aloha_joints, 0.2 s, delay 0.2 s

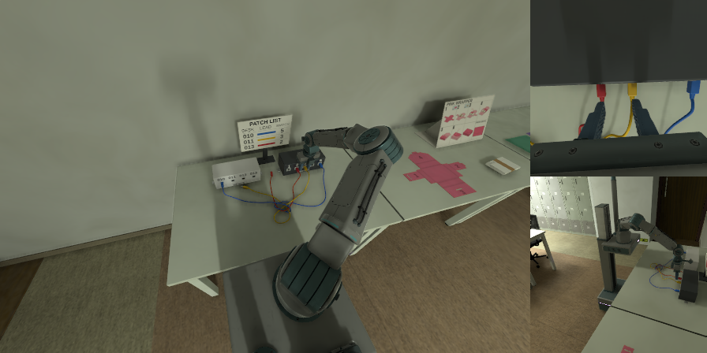R joints 57 65 47 85 -57 49 6, 600 -287 86, 11 -2 -99, 1 -100 2, 38. Torso joints 555. Base. Camera -2 127 813, 63 -19 -76, -29 -96 0
[0.998, 1.138, 0.824, 1.478, -0.988, 0.855, 0.113, 0.35, 0.555, 0.000, 0.000, 0.000]

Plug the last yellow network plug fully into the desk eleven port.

[0.952, 0.919, 0.772, 1.944, -1.233, 0.603, 0.355, 0.35, 0.554, 0.000, 0.000, 0.000]
